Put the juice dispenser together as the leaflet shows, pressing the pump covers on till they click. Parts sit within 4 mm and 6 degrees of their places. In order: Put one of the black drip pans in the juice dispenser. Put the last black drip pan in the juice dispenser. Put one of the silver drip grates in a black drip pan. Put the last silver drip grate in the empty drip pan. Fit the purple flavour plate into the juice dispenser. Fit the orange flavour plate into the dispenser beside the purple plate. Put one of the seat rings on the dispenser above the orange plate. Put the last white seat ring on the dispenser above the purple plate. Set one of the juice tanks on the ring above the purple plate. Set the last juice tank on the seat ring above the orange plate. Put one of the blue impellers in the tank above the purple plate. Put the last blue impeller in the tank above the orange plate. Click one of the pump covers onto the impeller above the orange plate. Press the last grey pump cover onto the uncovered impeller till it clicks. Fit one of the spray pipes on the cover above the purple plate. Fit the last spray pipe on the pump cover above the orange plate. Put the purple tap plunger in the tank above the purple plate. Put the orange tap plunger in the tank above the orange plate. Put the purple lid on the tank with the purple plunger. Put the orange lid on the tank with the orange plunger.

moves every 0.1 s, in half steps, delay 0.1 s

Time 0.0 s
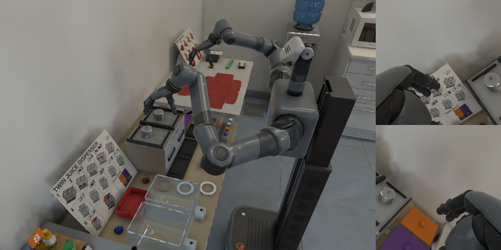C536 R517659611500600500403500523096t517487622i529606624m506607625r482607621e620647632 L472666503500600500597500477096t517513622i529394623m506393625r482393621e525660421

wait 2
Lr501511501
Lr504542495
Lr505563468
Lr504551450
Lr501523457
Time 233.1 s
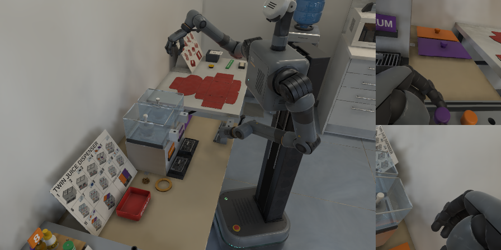C536 R480654634492600497407491465031t516523623i526570625m506571624r487540566e576660667 L558759589519569570598490483006t514470623i525439624m506456571r487460563e633698491

L500470500
L500484500t507477492m500500497r500500497
hold
Li498523490m500500497r500499498
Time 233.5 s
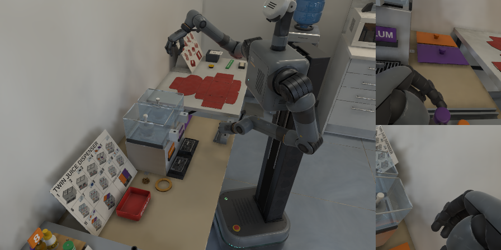C536 R480654634492600497407491465031t516523623i526570625m506571624r487540566e576660667 L558753589519569570598490483006t514470623i525439624m506456568r487460560e635698490

hold
L499498498
L492490490t508477492m500499498r500499499e489506480
L485482479e483508471
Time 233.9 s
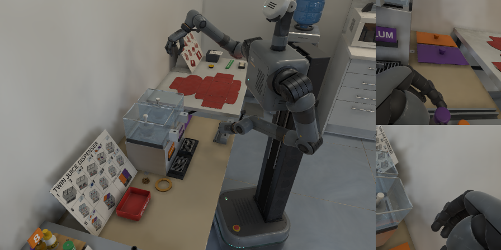C536 R480654634492600497407491465031t516523623i526570625m506571624r487540566e575661667 L557752588519569570598490483006t514470623i525439624m506456564r487459557e634698489

L480476474500502500500e485504471
L479474471e487502472
L476470467e482502466
L470464457e480502457
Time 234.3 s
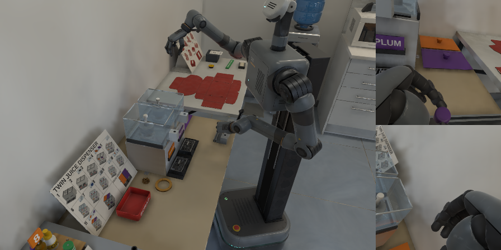C536 R480654634492600497407491465031t516523623i526570625m506571624r487540566e575660667 L553747583519569570598490482007t515470623i525438624m506455563r487458557e632699484

L457454445e470502449
L447446434e462500440
L442442432e454498440
L437440435500498500500e449496445
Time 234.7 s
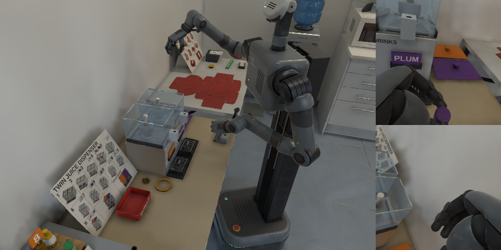C536 R480654634492600497407491465031t516523623i526570625m506571624r487540566e575661667 L543736570519569570598490483007t516470623i525438624m506455563r487458557e626699473

L431440440
L428440443500498500500
L425438449501496498500
L424438453499494498500
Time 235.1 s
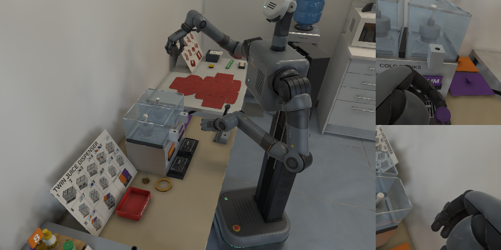C536 R480654634492600497407491465031t516523623i526570625m506571624r487540566e575661667 L526721556518568571598490485007t516470623i525438624m506455563r487458557e610697460

L425432457498492499500
L427430462498486499500
L432426469498478499500
L439426479498472499500
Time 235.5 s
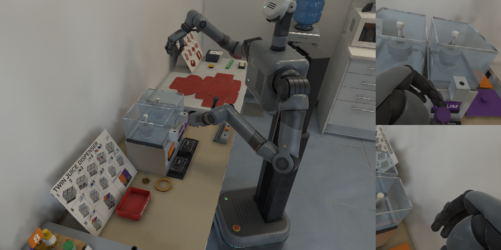C536 R480654634492600497407491465031t516523623i526570625m506571624r487540566e575661667 L510706547511569571599489496007t516470623i525438624m506455563r487458557e598697459

L456432494499466498500
L474442505499462498500t508476492r500499499
L490454516499462498500
L500460523499462498500
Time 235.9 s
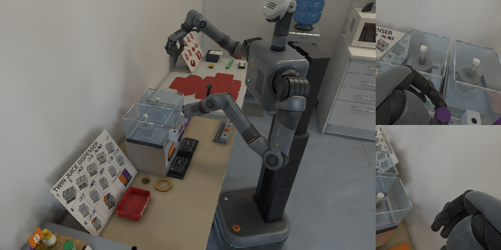C536 R480654634492600497407491465031t516523623i526570625m506571624r487540566e575661667 L502694547495570572597487519007t516470623i525438624m506455563r486457556e592700466

L503468526499462498500
L507476529499464496500e480508553
L508482533501464496500e464498534
L507486535501462496500e449492521
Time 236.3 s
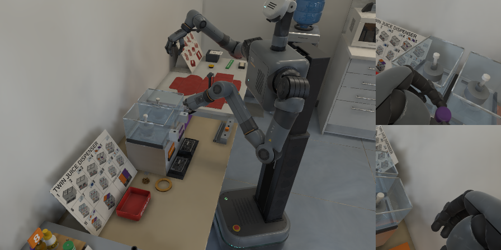C536 R480654634492600497407491465031t516523623i526570625m506571624r487540566e575661667 L503687553475570567586484549008t518471623i525438624m506455563r486457556e586702480

L507494535499462496500e449490530
L504502538501462496500e464494550
L500514548501464496500
L494528552501464498500
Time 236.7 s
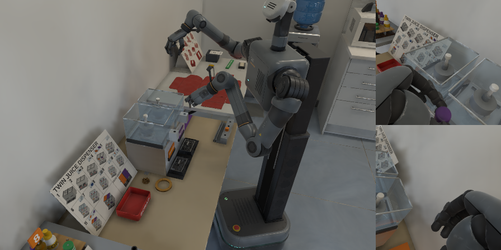C536 R480654634492600497407491465031t516523623i526570625m506571624r487540566e575661667 L503687562459571557567481571008t518471623i525438624m506455563r486457556e578701490

L482546551501470498500e481490549
L473558545501476498500e458482518
L473554530502486499500e453480498
L479540515502494499500t505476491e465486491
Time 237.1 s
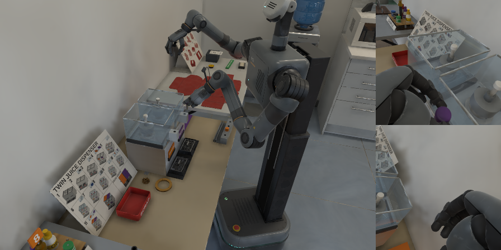C536 R480654634492600497407491465031t516523623i526570625m506571624r487540566e575661667 L498698572450571549553480583008t518471623i525438624m506455563r486457556e571698497

L490520506e481492493
L499504502500500500500
hold
hold
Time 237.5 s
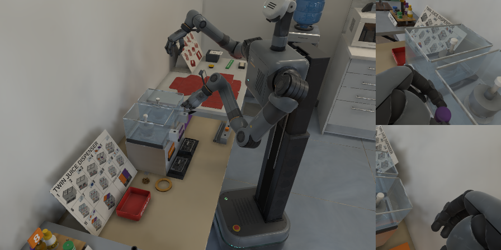C536 R480654634492600497407491465031t516523623i526570625m506571624r487540566e575661667 L496701572450571549552480583007t517470623i525438624m506455563r486457556e568697496

L500506500497500497500
L501514498495500497500
L500514500495500497500
L500512500
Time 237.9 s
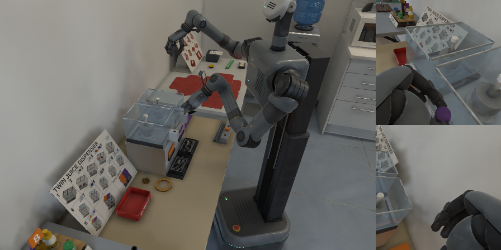C536 R480654634492600497407491465031t516523623i526570625m506571624r487540566e575661667 L497703572451573547552481584007t517470623i525438624m506455563r486457556e568697496

L500510500
L500510500
hold
L501508498
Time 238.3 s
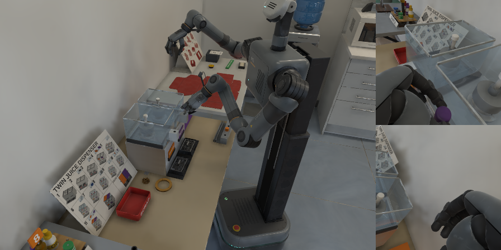C536 R481654634492600497407491465031t516523623i526570625m506571624r487540566e575661667 L497704572451574547551481584007t518470623i525438624m506455563r486457556e569697496

L500508500
hold
hold
L500518500
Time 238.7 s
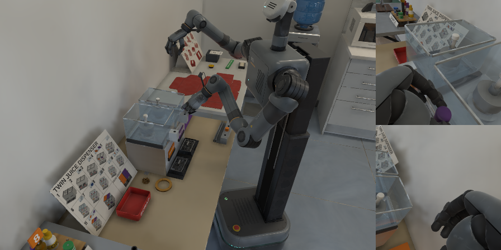C536 R480654634492600497407491465031t516523623i526570625m506571624r487540566e575661667 L497705572451574547551481584007t518470623i525438624m506455563r486457556e569697496

L500530500
L500536500t503476492
L498542499
L498550499t501476491
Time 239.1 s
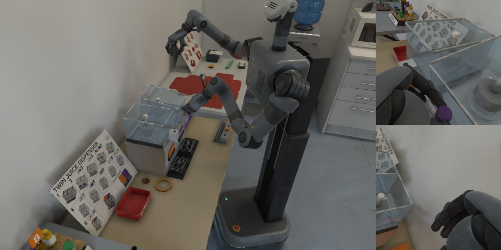C536 R481653634492600497407491465031t516523623i526570625m506571624r487540566e575661667 L497708572450573547552481583005t519470623i525441623m506455563r486457556e570698495

L494544498t500476492i498522491e502502492
Lt501485494e495498495
L502500499t501488496i499510496
Li499509496
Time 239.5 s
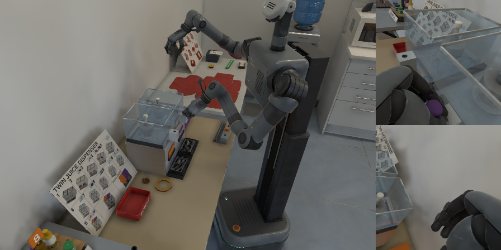C536 R480654634492600497407491465031t516523623i526570625m506571624r487540566e575661667 L497714572451574546551481584000t518461621i524451621m506455563r486457556e571698494

Lt501490497i499506498
Lt501496499i500502500
L498492501t501499500i500500501
L500482500t501501501i500499501r500500501
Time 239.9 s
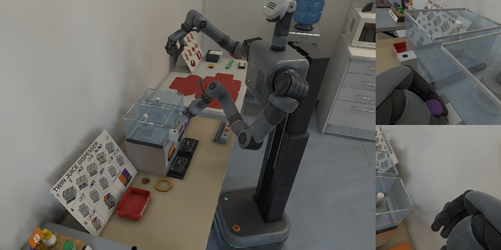C536 R480654634492600497407491465031t516523623i526570625m506571624r487540566e575661667 L496714573451574546551481584000t518462622i524448623m506455563r486457556e570698494

L502478499m500501502r500501502
L502478499t500501501m500501503r500501503
L500478500i500499500m500501504r500501503
L499480502t500501501i500499501m500500504r500501503
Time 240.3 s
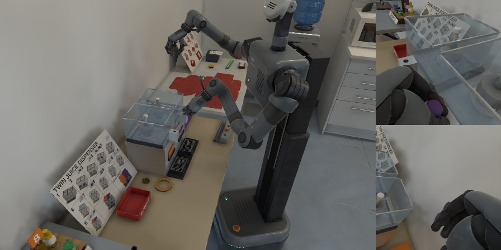C536 R480654634492600497407491465031t516523623i526570625m506571624r487540566e575661667 L497709572451574547552481584000t518464623i524447623m506456566r487458559e570697495

L500480500m500500504r500501503
L500482500t499501500i500499500m500500504r500501503
L500488500r500500503
Lm500500503r500500502
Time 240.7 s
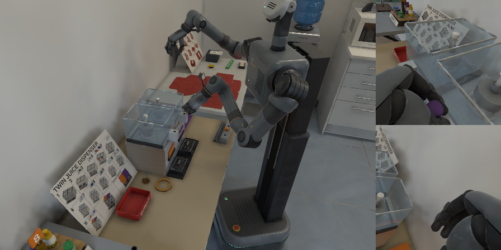C536 R480654634492600497407491465031t516523623i526570625m506571624r487540566e575661667 L497705572451574546551481584000t517465623i524445624m506456570r487459563e569697496

Lr500500502
Lm500500502
R500502500
R499516496498494501500
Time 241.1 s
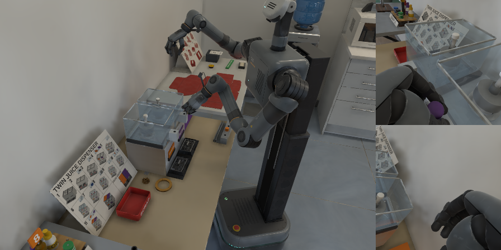C536 R480654634492600497407491465031t516523623i526570625m506571624r487540566e575661667 L497705572451574546551481584000t517466623i524444624m506456572r487459564e569697496

R498532491497488503500 Lm500500501
R499550489496480507500 Lr500500501
R500566484495474509500
R504580478495472511500
